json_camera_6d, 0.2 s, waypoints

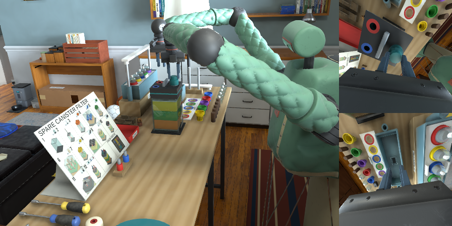R -46 -276 1784, 5 92 39, -97 -5 24, 22. L 21 -179 1521, 5 92 39, 100 -5 -2, 32. Base. Camera 717, -5 -92 -39
{"right": {"position": [-0.046, -0.276, 1.784], "rotation": [-0.241, 0.388, -0.889, -0.969, -0.047, 0.242], "gripper": 0.022}, "left": {"position": [0.021, -0.179, 1.521], "rotation": [-0.001, -0.387, 0.922, 0.999, -0.049, -0.020], "gripper": 0.032}, "base": [0.000, 0.000, 0.000]}

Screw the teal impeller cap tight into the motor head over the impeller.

{"right": {"position": [-0.045, -0.276, 1.784], "rotation": [-0.241, 0.389, -0.889, -0.969, -0.048, 0.242], "gripper": 0.022}, "left": {"position": [0.020, -0.178, 1.522], "rotation": [0.444, -0.377, 0.813, 0.894, 0.124, -0.431], "gripper": 0.023}, "base": [0.000, 0.000, 0.000]}
